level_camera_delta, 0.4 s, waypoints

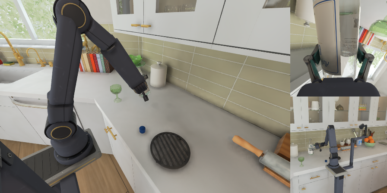R -45 310 644, -10 31 94, -90 38 -23, 80. Camera 512, 0 56 83, 100 0 0

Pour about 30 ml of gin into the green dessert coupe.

R504547459494507531491
